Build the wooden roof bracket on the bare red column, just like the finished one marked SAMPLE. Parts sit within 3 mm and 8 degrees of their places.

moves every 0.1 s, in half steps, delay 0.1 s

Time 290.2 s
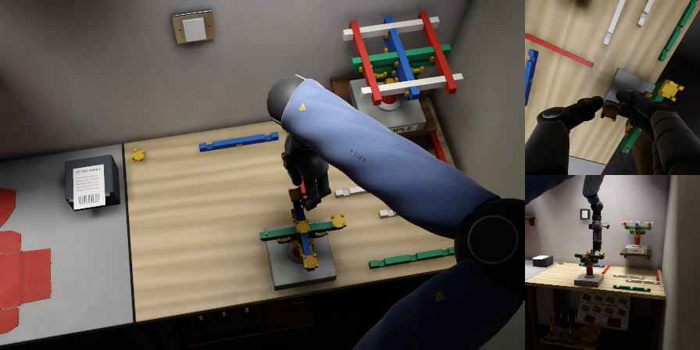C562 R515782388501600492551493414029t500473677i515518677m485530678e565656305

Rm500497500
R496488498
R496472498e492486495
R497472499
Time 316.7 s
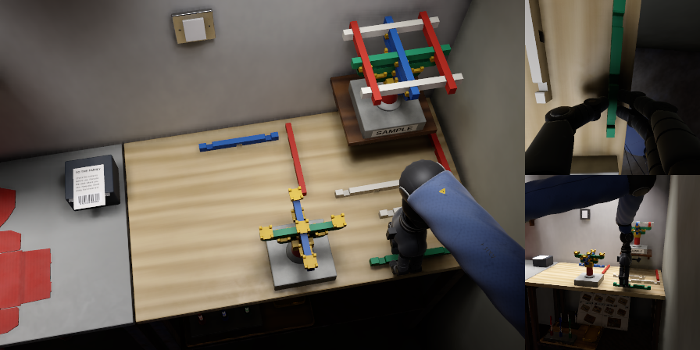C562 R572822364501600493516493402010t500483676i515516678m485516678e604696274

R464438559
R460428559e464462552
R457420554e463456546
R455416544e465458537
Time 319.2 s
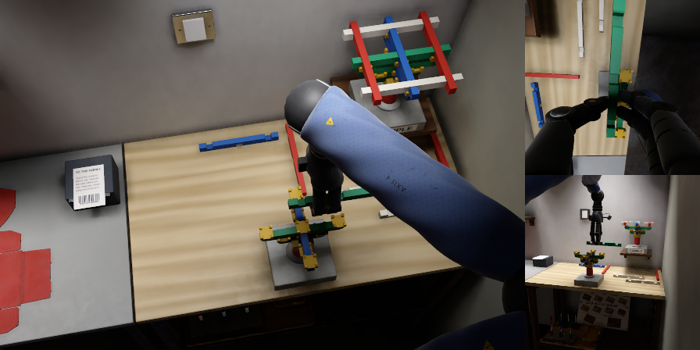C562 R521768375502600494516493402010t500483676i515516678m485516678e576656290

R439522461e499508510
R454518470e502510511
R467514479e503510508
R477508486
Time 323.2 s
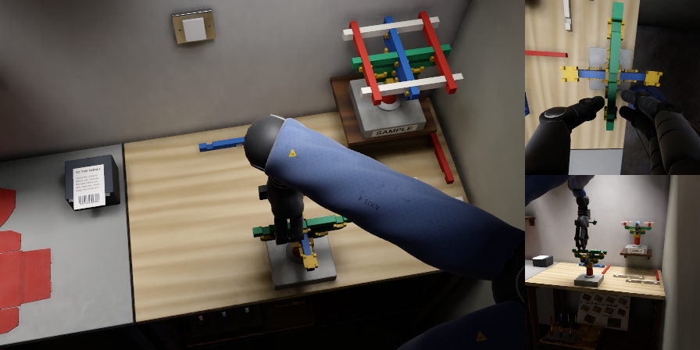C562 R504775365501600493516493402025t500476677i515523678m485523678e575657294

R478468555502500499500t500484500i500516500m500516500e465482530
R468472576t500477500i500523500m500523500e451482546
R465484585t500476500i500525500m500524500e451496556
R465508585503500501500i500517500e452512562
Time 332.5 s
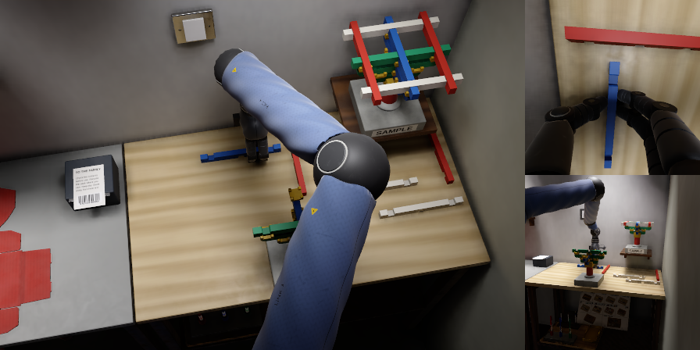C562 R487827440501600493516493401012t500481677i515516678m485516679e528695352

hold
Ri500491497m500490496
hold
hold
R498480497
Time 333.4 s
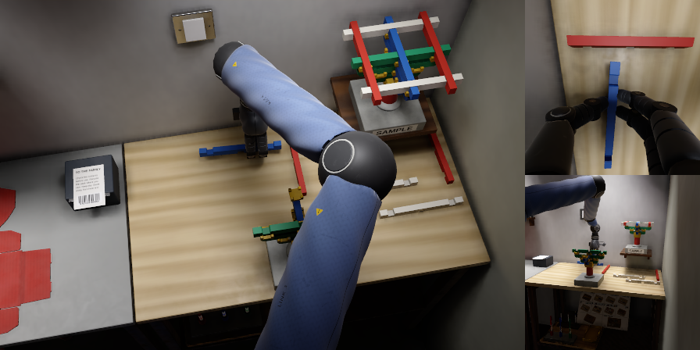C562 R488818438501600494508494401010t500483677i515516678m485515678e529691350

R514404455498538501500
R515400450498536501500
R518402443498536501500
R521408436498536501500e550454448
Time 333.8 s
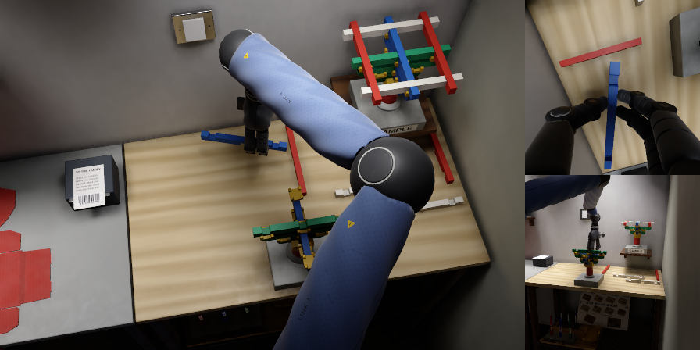C562 R491798429499600494481494402010t500483677i515516678m485515678e540680341

R523412433497538499500e538436442
R524418427497538499500e541438438
R525426422498536501500e551458436
R526442426498532501500e551468438
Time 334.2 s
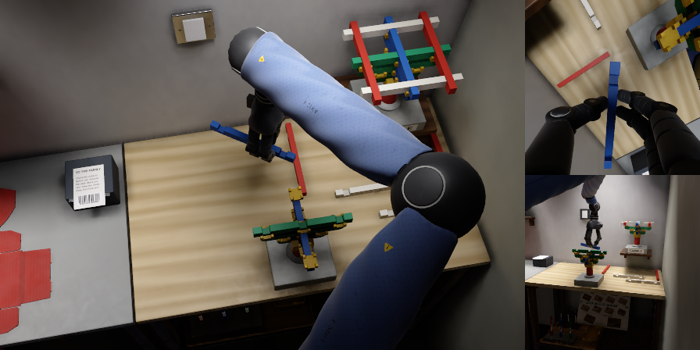C562 R496780414497600495454494411010t500483677i515516678m485515678e550667327

R522458435497526499500e529460445
R516470451497518499500e519468459
R509478466497512499500e516486473
R505488482498508501500e510498489
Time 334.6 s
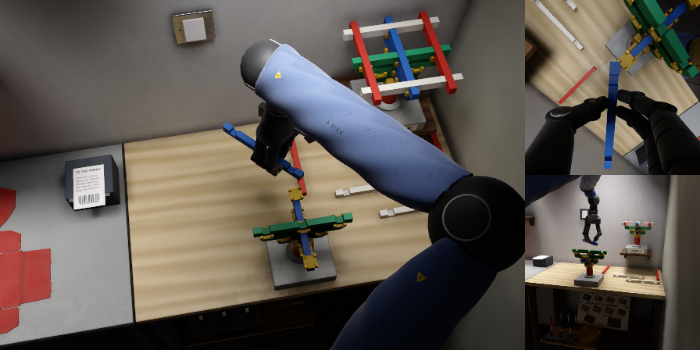C562 R501772401496600495440494421010t500483677i515516678m485515678e559659314

Re504502499
hold
R496496498
R497496495
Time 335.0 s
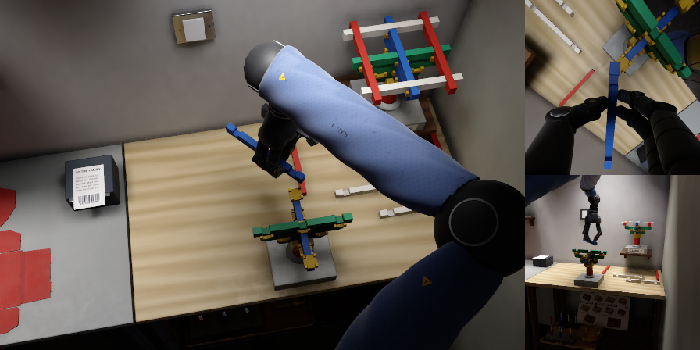C562 R502771400496600495438493422010t500483677i515515678m485515678e560658312

R502490482500506500500
R510486467500512500500
R516482451500516500500
R522480438500522500500
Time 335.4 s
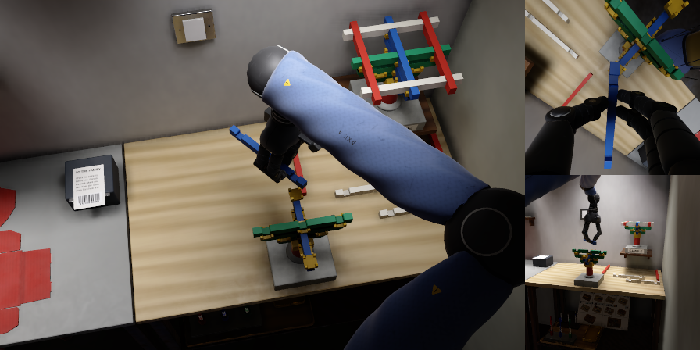C562 R503769395496600495433493426010t500483677i515515678m485515678e563658309

R527480420500528500500
R532486405497534499500e560502423
R534496399497536499500e549486413
R530508404498536501500e548492416
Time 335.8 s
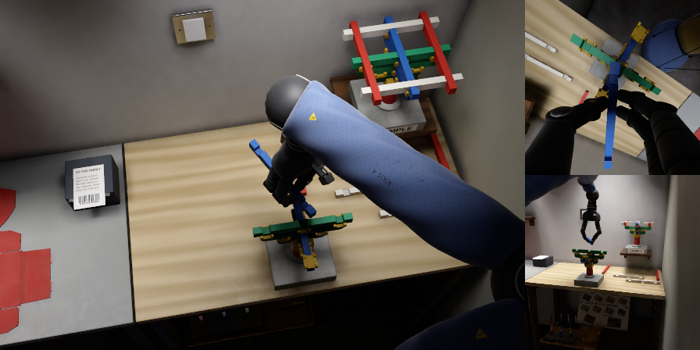C562 R510767378495600496418494443010t500483677i515515678m485515678e575658295

R525514417498536501500
R520520432497536499500
R513518451497536499500
R506514465498536501500
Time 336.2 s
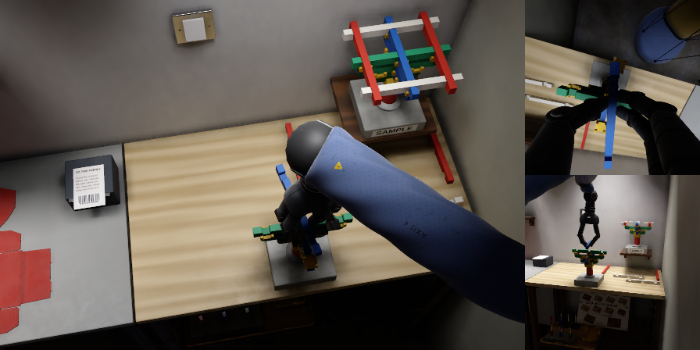C562 R515770361494600497406493467010t500483677i515515678m485515678e585659279

R502510477498526501500
R500506486500514500500e508508490
R497502492499506498500
hold
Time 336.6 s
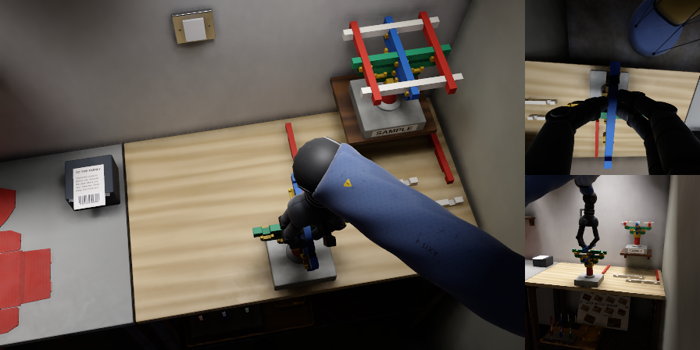C562 R516773356493600498402493483010t500483677i515515678m485515678e589662275

R497496499500500500500
hold
hold
hold
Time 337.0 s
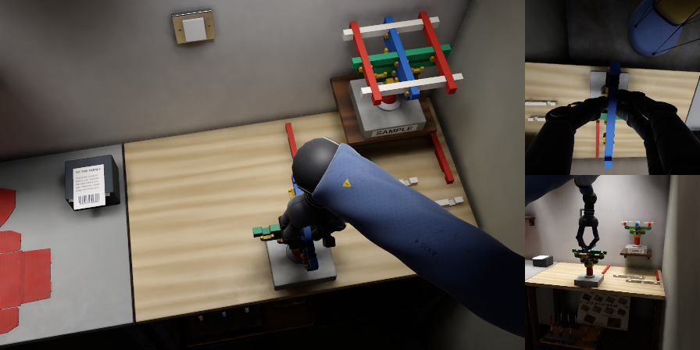C562 R516773356494600498402493483010t500483677i515515678m485515678e589662275

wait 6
R494500499
R494504499
R496508498
R499508498
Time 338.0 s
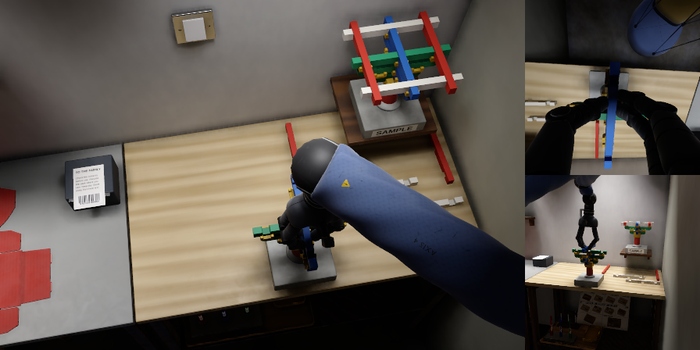C562 R516774356494600498402493483010t500483677i515515678m485515678e588662276

R497508499
R497508499
R496506498
R496506498
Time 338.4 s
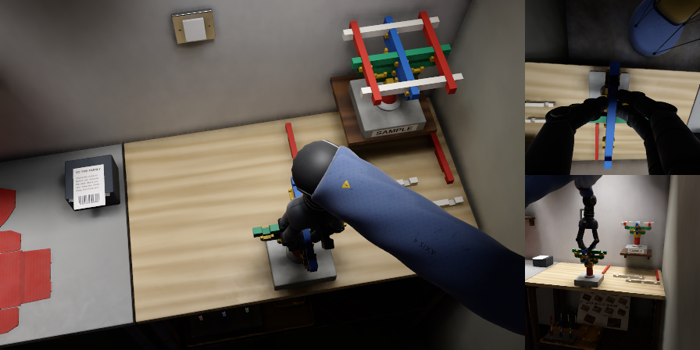C562 R516776357494600498402493483010t500483677i515515678m485515678e589664276

R496506498
R499506498
R499506498
R497504499
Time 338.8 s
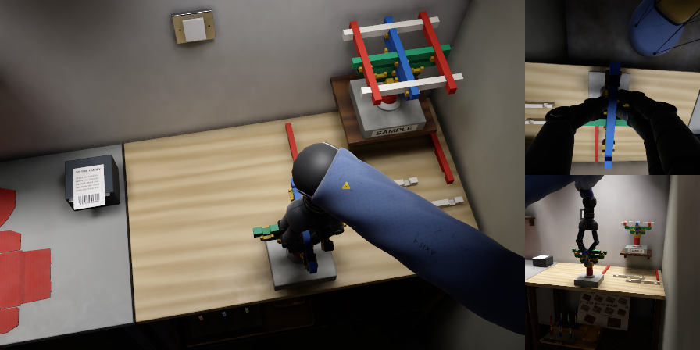C562 R516778356494600498402493483010t500483677i515515678m485515678e589665277

hold
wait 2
Rt500506498i500495499m500495499
Rt500501500i500499500m500499500
Rt500498500i500501500m500502500
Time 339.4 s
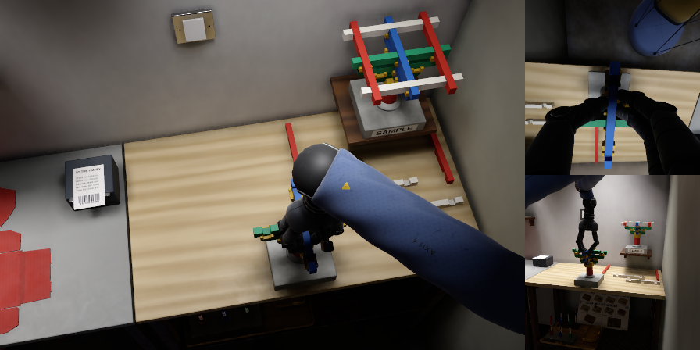C562 R516779356494600498402493483010t500483677i515516678m485515678e589665277

Rt500497500i500503500m500503500
Rt500496499i500504499m500504499
Rt500493500i500507500m500507500
Rt500495500i500506500
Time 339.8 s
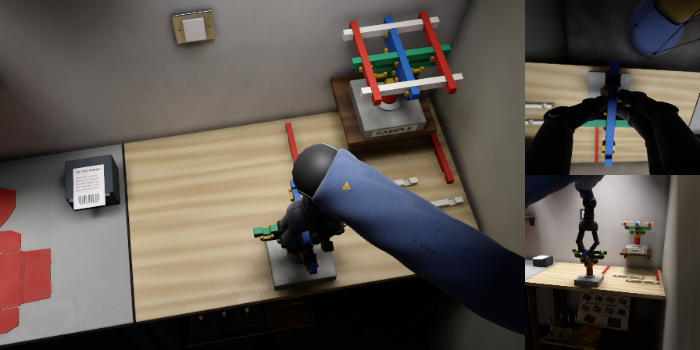C562 R516779356494600498402493483016t500480677i515518678m485518679e589665277

Rm500504500
hold
hold
R496490498
R496476498
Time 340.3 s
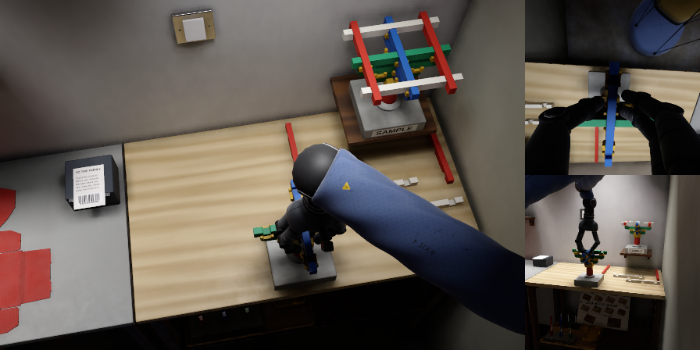C562 R516779356494600498402493483027t500475677i515524678m485524678e589665277

R509464511499508498500
R528460532499522498500e496488493
R543464548500532500500e498494497
R554464558500536500500e500498500
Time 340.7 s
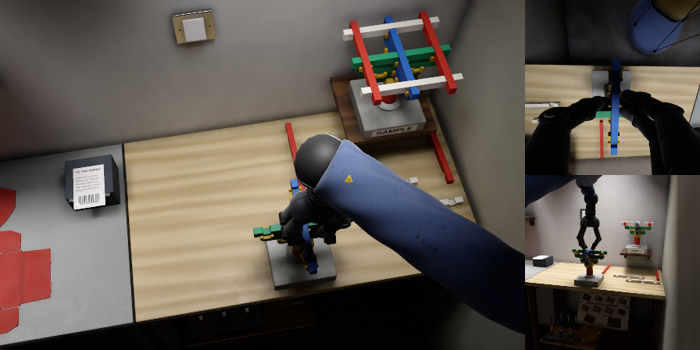C562 R519773360494600498401494491027t500475677i515524678m485524678e588663276

R560472559500538500500e501504504
R566486557502538499500e503510505
R570504552502538499500
R571520547502536499500
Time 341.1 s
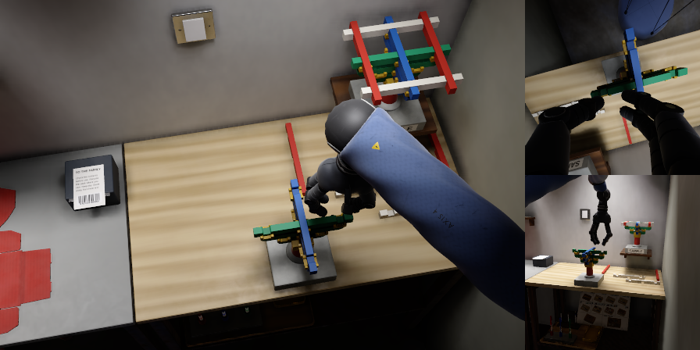C562 R532768372493600499402493518027t500475677i515524678m485524678e588663277

R571536540501536497500
R568546535502536496500
R563552531503538498500e517538508
R561558527502538499500e517540511
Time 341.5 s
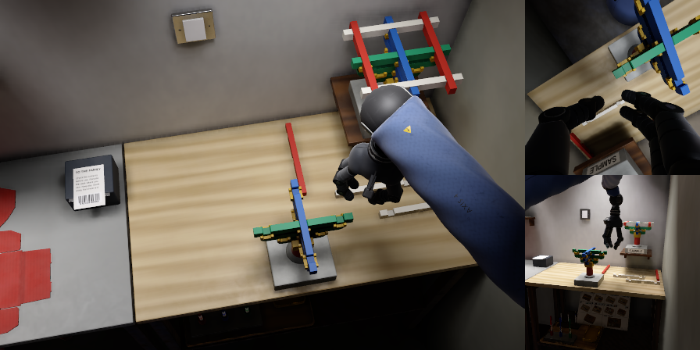C562 R548775382493600501410493544027t500475677i515524678m485524678e591669279

R558562527502536499500e516544513
R556568523502536499500e516546513
R553568523503536498500
R552568521503536498500
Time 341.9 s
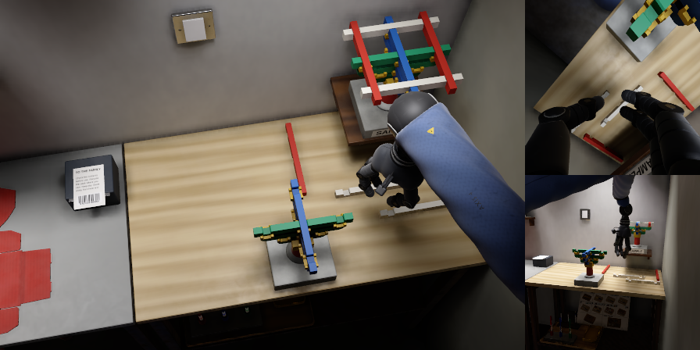C562 R561788388494600503426493567027t500475677i515524678m485524678e594677282

R551570519502538499500
R548572519502538499500
R543570518502536499500e508546519
R539562515502536499500
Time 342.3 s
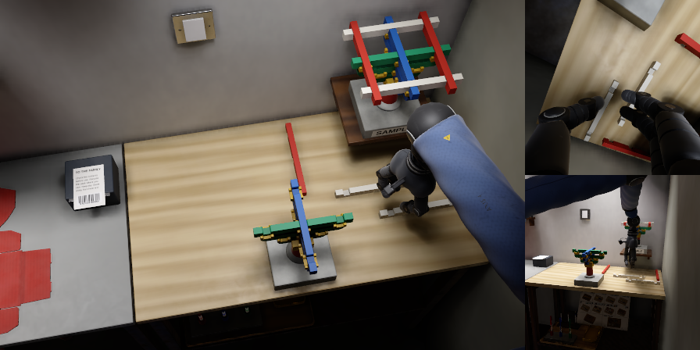C562 R573804393495600505447493585027t500475677i515524678m485524678e597688285

R529550512503536498500
R522538507502536496500
R515524505502532499500
R507512503502522499500
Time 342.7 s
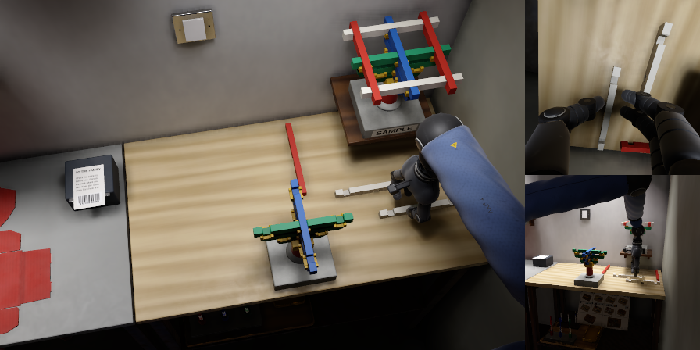C562 R580816395498600506472494596027t500475677i515524678m485524678e598695287

R503504501502510499500
hold
R497498499500502500500
hold
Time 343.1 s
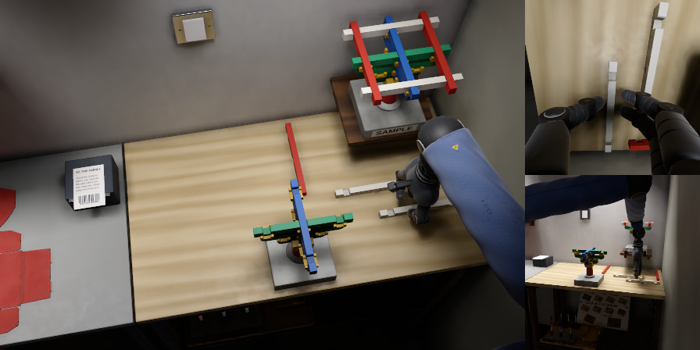C562 R582818396499600507482493598027t500475677i515524678m485524678e599698287

hold
hold
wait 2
R498508497500498500500
R499522496e504526507
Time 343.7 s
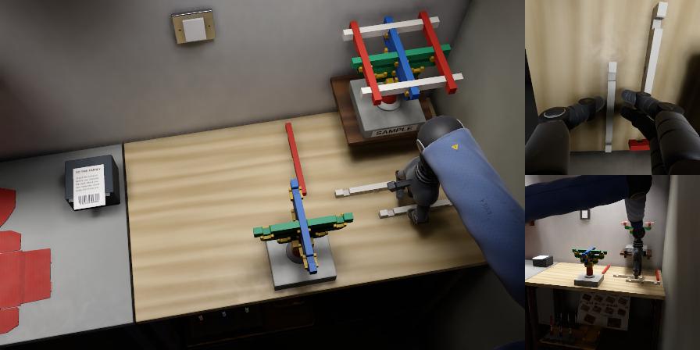C562 R582819396499600507483493598027t500475677i515524678m485524678e599698288

R501532497e509542503
R501534497e508540505
R499526498e503528508
R497512499
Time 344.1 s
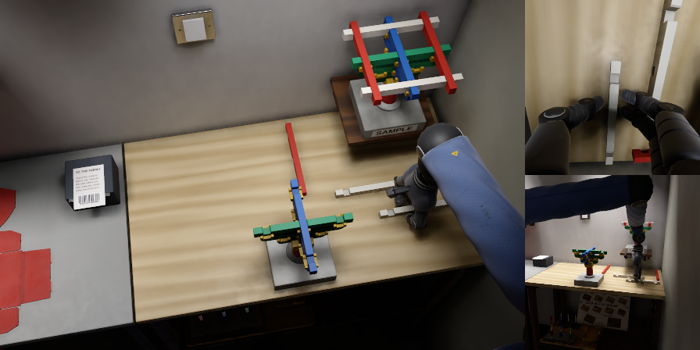C562 R582826396498600506482494598027t500475677i515524678m485524678e600704288

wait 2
Rt500499500
hold
Rt500504500i500495500m500495500
Ri500494500
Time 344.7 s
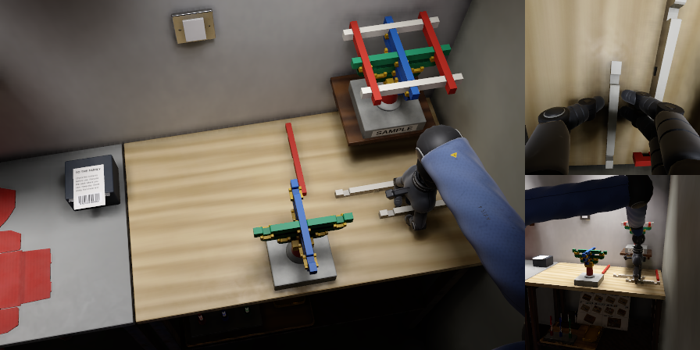C562 R582827396498600506482493598026t500475676i515524678m485524678e600705288

Rm500494500
Rt500505500i500494500m500494500
Ri500494500m500494500
Rt500505500i500494500m500494500
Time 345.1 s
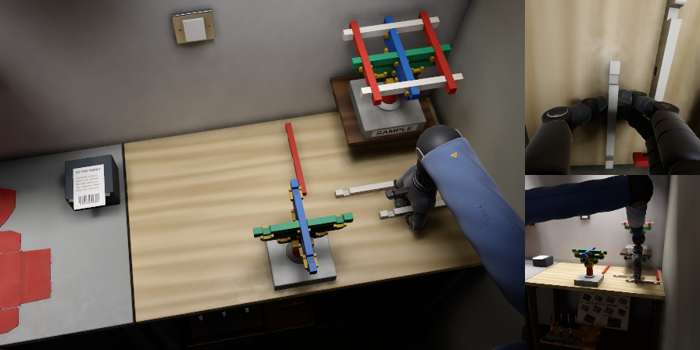C562 R582827396498600506482493598016t500479676i515518678m485518678e600705288

Rt500499500i500494499m500499499
Rt500504498i500497498m500497498
Rt500509496i500494497m500494497
Rt500513495i500492496m500491496
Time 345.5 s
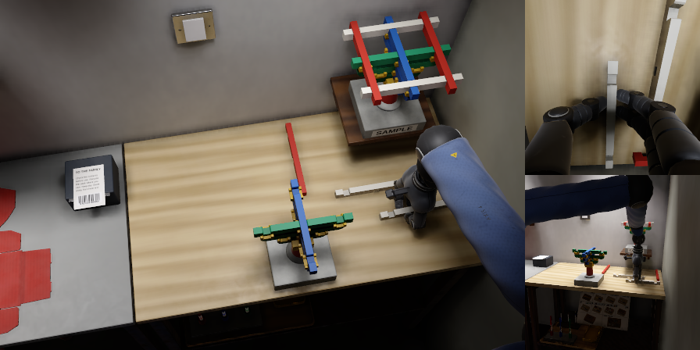C562 R582827396498600506482493598012t500480676i515514678m485515678e600705288

Rm500491497
Rt500511496
hold
hold
R497478499
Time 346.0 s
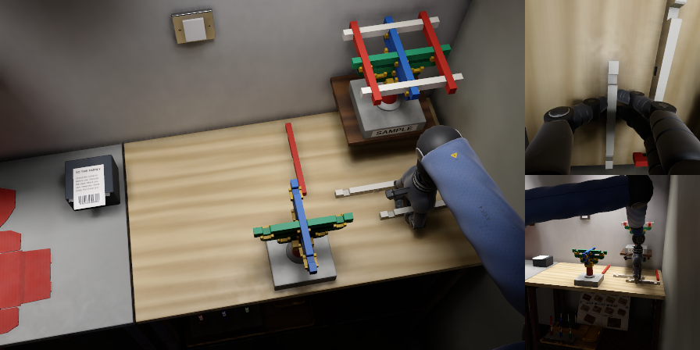C562 R582827396498600507482493598010t500482676i515514678m485515678e600705288

R494460499
R479444497
R461436495
R446424494e487464506
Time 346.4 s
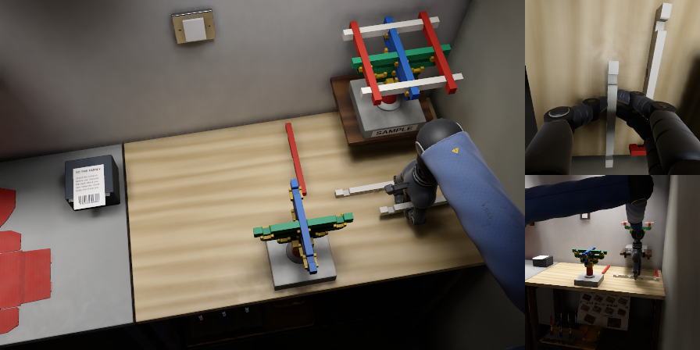C562 R579819396498600507482493598010t500482676i515514678m485515678e600702287

R441418493e484456505
R439416490
R440416489497500499500
R439416487e477444505
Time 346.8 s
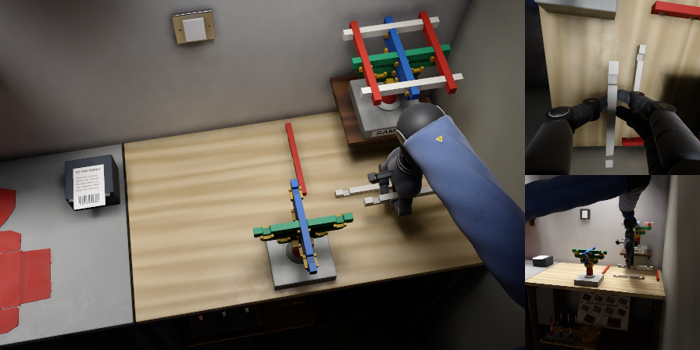C562 R567802394499600507482493598010t500482676i515514678m485515678e598693286

R437416488e472432504
R436416487e475442502
R434420486e476452504
R429424486e468438502
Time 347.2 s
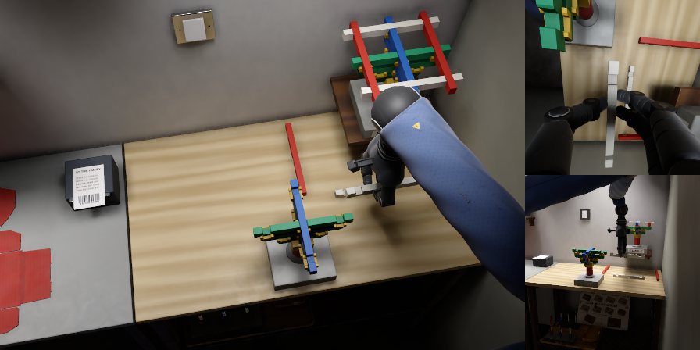C562 R556787392499600506482494598010t500482676i515514678m485515678e593680286

R426430489e464438504
R419436489e469454511
R415448486e473466513
R420464487e465456513
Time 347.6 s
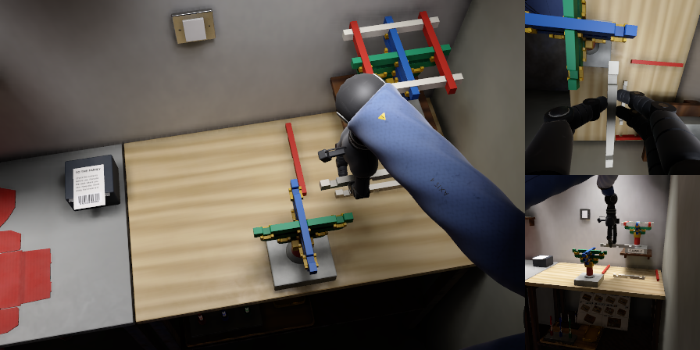C562 R538771389500600506482494598010t500482676i515514678m485515678e586668287

R430478491e466458510
R445488493e479478511
R462494493e489494509
R479496497
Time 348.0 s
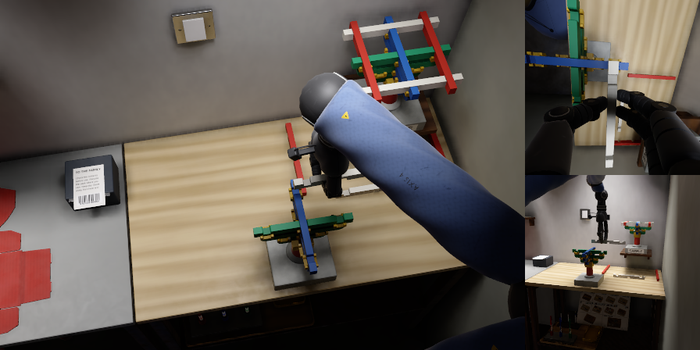C562 R525767388500600506482494598010t500482676i515514678m485515678e579659289

hold
hold
hold
R482498495
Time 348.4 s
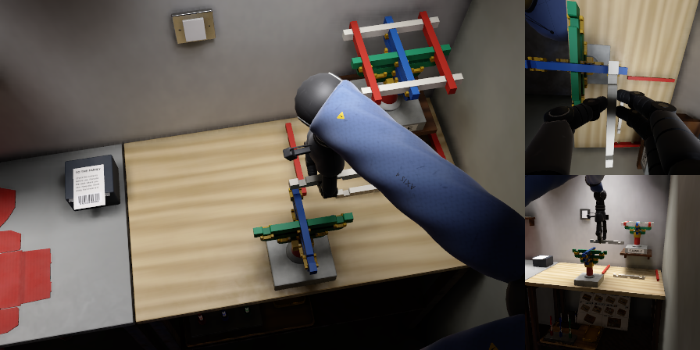C562 R524767387499600506482494598010t500482676i515514678m485515678e578658290

R464502492500502500500
R450504492
R440506492
R434510490e483502525
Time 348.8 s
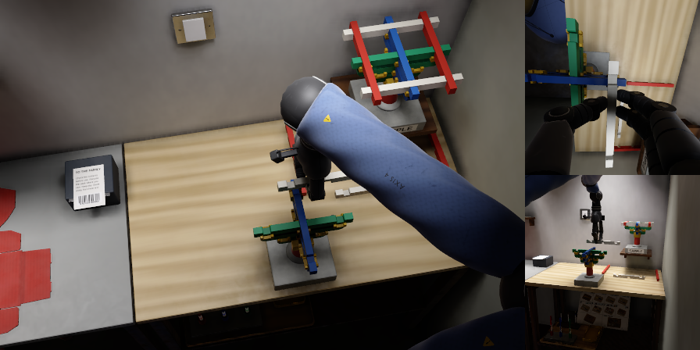C562 R516768386499600506483494598010t500482676i515514678m485515678e577659292

R436514489e481502526
R445514488e486504523
R458512491e493506519
R475508495
